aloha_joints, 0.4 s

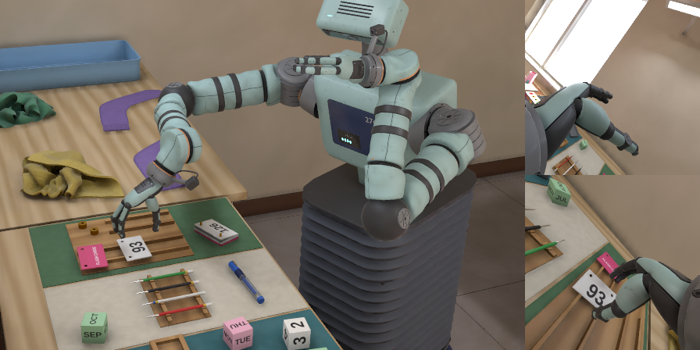R joints 86 53 -62 93 77 -101 112, 665 -181 55, 4 1 -100, 93 -36 3, 60, tips 12 3 104, 18 75 105, 3 76 105. L joints 85 24 -1 143 71 -136 162, 459 77 449, 53 -85 -1, -84 -51 -20, 81, tips 13 10 103, 18 -89 104, 3 -89 105. Torso joints 127. Base. Camera 1491 948 868, -66 -61 -44, -70 72 4
[1.485, 0.415, -0.016, 2.500, 1.245, -2.382, 2.819, 1.00, 0.013, 0.010, 0.103, 0.018, -0.089, 0.104, 0.003, -0.089, 0.105, 1.510, 0.928, -1.087, 1.624, 1.337, -1.756, 1.947, 0.75, 0.012, 0.003, 0.104, 0.018, 0.075, 0.105, 0.003, 0.076, 0.105, 0.127, 0.000, 0.000, 0.000]

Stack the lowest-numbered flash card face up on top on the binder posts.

[1.485, 0.415, -0.015, 2.500, 1.246, -2.382, 2.819, 1.00, 0.013, 0.010, 0.103, 0.018, -0.089, 0.104, 0.003, -0.089, 0.105, 1.510, 0.883, -1.094, 1.519, 1.339, -1.734, 1.886, 0.75, 0.013, 0.003, 0.104, 0.018, 0.075, 0.105, 0.003, 0.076, 0.105, 0.127, 0.000, 0.000, 0.000]
